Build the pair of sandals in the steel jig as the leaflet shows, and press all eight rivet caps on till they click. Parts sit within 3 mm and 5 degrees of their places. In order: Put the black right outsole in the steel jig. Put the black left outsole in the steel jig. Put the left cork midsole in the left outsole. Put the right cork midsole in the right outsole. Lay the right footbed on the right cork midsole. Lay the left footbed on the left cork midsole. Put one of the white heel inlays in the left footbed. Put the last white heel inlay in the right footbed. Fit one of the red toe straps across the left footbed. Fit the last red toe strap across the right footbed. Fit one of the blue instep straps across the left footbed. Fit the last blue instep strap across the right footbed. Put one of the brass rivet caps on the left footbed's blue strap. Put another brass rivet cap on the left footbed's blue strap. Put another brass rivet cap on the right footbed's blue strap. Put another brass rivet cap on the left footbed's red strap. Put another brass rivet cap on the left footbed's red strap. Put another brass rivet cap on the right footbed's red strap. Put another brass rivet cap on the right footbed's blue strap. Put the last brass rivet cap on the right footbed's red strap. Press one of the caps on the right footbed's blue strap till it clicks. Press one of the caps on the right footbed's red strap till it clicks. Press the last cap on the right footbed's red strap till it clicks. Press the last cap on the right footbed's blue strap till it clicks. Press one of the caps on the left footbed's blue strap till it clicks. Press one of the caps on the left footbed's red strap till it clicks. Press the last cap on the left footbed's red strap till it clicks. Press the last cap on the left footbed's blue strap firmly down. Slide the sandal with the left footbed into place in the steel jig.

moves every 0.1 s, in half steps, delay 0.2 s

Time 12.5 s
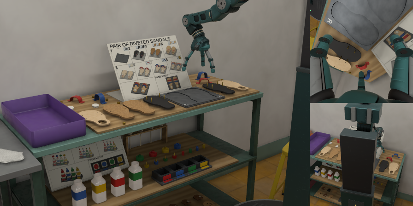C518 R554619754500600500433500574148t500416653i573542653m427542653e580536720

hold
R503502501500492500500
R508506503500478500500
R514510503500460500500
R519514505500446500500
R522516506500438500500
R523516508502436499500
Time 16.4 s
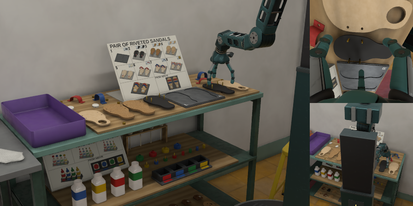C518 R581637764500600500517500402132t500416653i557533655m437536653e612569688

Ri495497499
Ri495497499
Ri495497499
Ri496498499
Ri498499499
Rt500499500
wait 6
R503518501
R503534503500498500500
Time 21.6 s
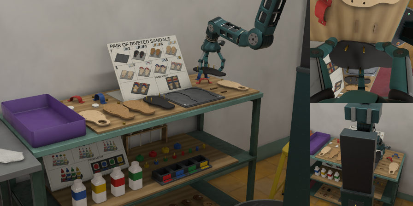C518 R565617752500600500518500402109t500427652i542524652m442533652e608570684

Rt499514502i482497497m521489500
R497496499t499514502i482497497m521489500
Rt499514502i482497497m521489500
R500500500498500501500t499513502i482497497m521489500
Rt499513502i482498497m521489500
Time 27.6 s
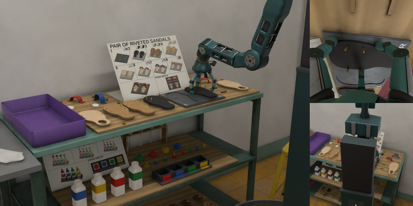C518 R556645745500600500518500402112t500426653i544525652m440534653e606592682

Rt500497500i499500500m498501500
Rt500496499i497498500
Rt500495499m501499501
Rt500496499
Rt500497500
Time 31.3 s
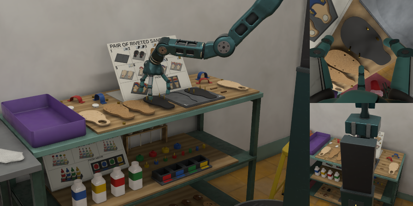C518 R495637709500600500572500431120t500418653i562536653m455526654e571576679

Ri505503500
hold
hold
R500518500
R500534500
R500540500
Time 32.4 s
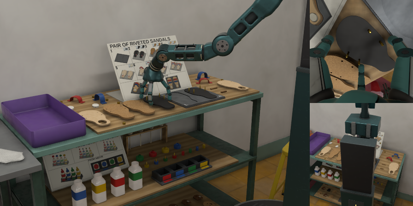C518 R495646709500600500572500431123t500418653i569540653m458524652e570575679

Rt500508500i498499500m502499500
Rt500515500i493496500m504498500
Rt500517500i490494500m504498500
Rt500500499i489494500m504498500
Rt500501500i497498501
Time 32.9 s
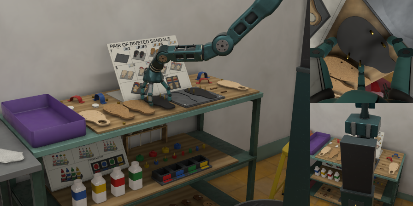C518 R495647709500600500572500431109t500431653i564537652m461523653e570575679

Rt500508501i490495503m510494498
Rt500515501i484491503m516491496
Rt500515501i479488503m518490495
Ri478487503
hold
Ri479488503m516491496
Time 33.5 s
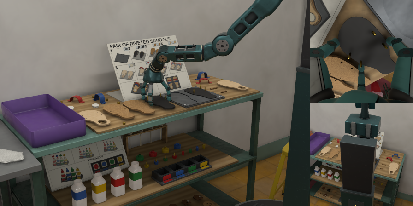C518 R495646709500600500572500431106t500433653i565537652m463521652e570575679

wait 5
R503480503i478488503m516492496
R509460507m516492496
R531450522500498500500m516492496
R558456535m517493496
R578472548500498500500m517493496
R585488554m517493496
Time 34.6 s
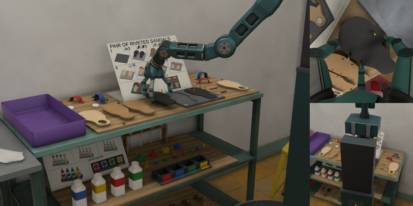C518 R499639712500600500573500431106t500433653i565537652m463521652e577580680

R581504551499496498500m517493496
R570512545i479488503m517493496
R550520531m517493496
R527522519m517494496
R512516508m517494496
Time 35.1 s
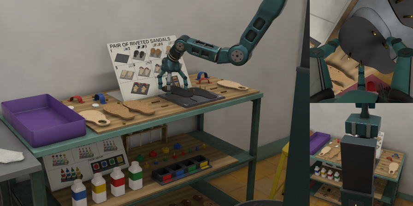C518 R519638724500600500574500433106t500433653i565537652m464521652e591587682

Rm517494496
Rm517494496
Ri478488502m517494496
Rm517494496
Rt501512501m517495496
Ri479488503m518495496
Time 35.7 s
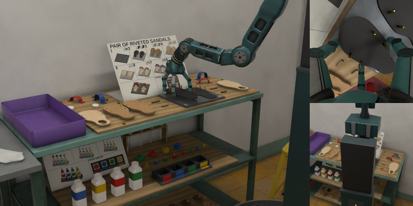C518 R521641725500600500574500433106t500433653i565537653m464521652e592588682

Rt501513501m518495496
Rt501512501m518495496
Rm518495496
Rt501512500m518495496
R500500500t501512500m518495496
R499510498m518496496
R499518498502500499500t501512501m518496496
R499518498t501512501m518496496
R498512501t501512501m518496496
Rt501512501i479488502m517496496
R500500500t501512501m517496496
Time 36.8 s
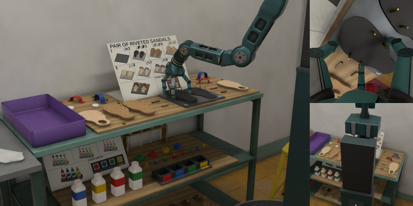C518 R521644725500600501574500433106t500433653i565537653m464521652e592588681

Rt501512501m517496496
Rt501512501i479489502m518496496
Rt501512500m517496496
Rt501512500m517497496
Rt501511501m517497497
Rt501511501i479489502m517497496
Rt501511501m517497496
Rt501512501m518497496
Rt501511501m518497496
Rt500495500i501501501m493504500
Rt500493499i500500501
Rt500492499i499499502m492505501
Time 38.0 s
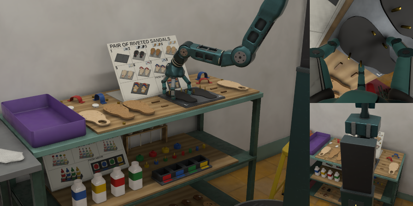C518 R521645725500600501574500433108t500432653i565538653m462522652e592588681

Rt500494499i501500501m493504500
Rt500497500i503502499m498501500
Ri505503499m501499500
Rt500501501
Rt500502501i502501499m502499500
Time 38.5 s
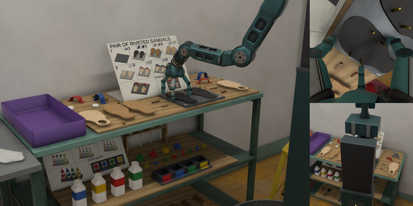C518 R521645725500600501574500433121t500423652i568539653m455526652e592588681

hold
Rt500502500
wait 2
R505500496502500499500
R510498494504500500500
R513496490506500500500
R513496490508500499500
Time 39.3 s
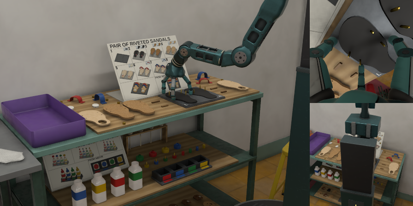C518 R522645725500600502574501433119t500427653i569540652m456525653e593589680

R513498490507500497500
R511498491506500498500
R511498491506500498500
R512498493506500500500
R513496495506500500500
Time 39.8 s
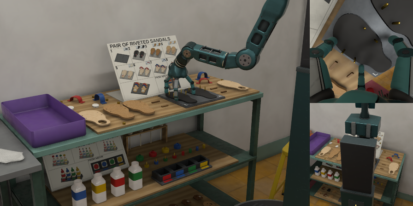C518 R525644722502600508574504433119t500427653i570540652m456525653e597591677

R514498497
R512498502502500499500
R508500508
R505500507
hold
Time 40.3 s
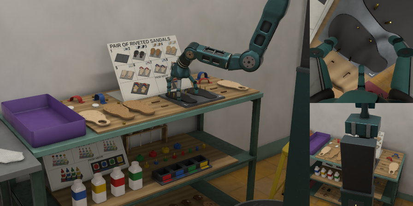C518 R528643722502599512574506433120t500427653i570540652m456525653e600592676

hold
hold
R498500496
R495500493
R492500492
R492500492
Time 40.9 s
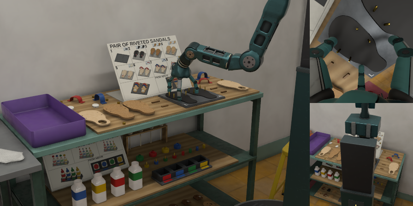C518 R528643722502599512574506433119t500427653i570540652m456525653e599592675

hold
R499500498
hold
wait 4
R503480501t500501500
R510460503500504500500
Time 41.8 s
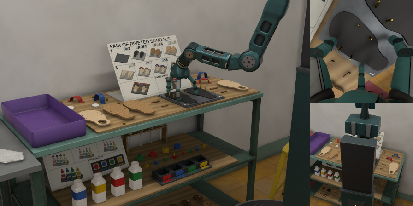C518 R527643721502599511574506433119t500427653i570540652m456525653e599592675

R535460512498516501500
R562472520496528502500
R578484526496534502500
R582490527496536502500
R582496527496536502500
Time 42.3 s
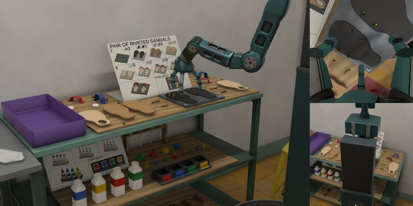C518 R536636724502599510564506424119t500427653i570540652m456525653e604593674

R582496527496538502500
R582496527498538501500
R582496527498536501500
R582498527497536499500
R582498527496536500500
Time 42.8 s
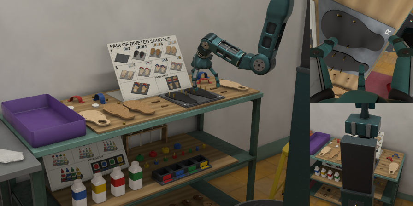C518 R558634731503600506536505407119t500427653i570540652m456525653e614595672

R582496527496538500500
R580496527497538499500
R580496526497536499500
R576498523497534499500
R562498520499528498500
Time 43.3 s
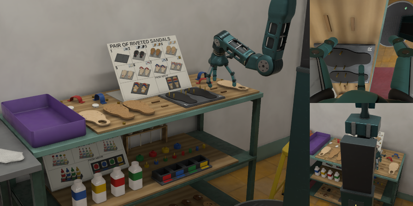C518 R579633737503600501503501400119t500427653i570540652m456525653e619596671

R545498516498520496500
R525498509499510498500
hold
hold
hold
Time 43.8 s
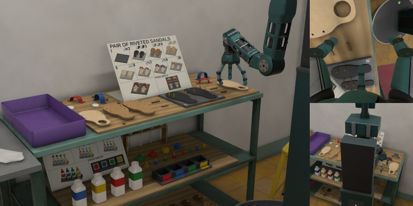C518 R592633741503600499484500401119t500427653i570540652m456525653e620596671

B500500502
B500500507
B500500516
B500500525
B500500534
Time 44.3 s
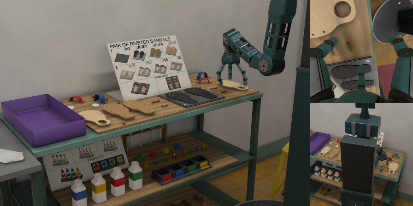C518 R590633741504600499486500401119t500427653i570540652m456525653e619596670

R499500498 B500500541
B500500549
B500500556
R498500501 B500500562
R497500499 B500500567
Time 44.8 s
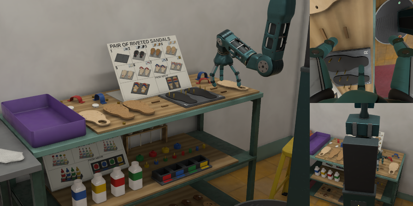C518 R578633733504600500500500400119t500427653i570540652m456525653e616596667

B500500573
B500500578
B500500581
B500500583
B500500585
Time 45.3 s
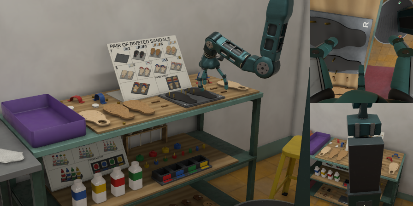C518 R558633715504600501525500403119t500427653i570540652m456525653e612596661

B500500587
B500500587
B500500586
B500500585
B500500583
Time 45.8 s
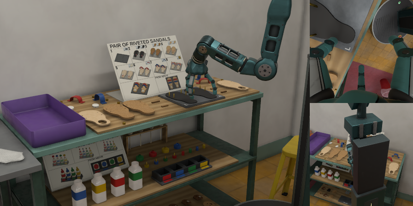C518 R542633687503600502554500416119t500427653i570540652m456525653e610596653

B500500579
B500500575
B500500570
B500500564
B500500558
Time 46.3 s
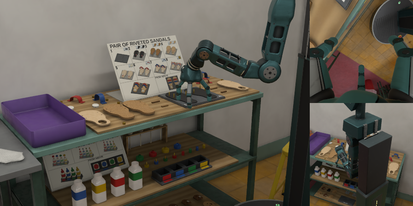C518 R535633658503600503576500434119t500427653i570540652m456525653e610596645

B500500551
R501500502 B500500544
B500500536
B500500528
B500500519
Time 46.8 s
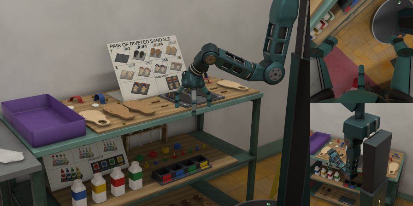C518 R535633639502600503587500450119t500427653i570540652m456525653e611596640

B500500511
R499500503 B502500504
B511500500
B524500499
B537500499
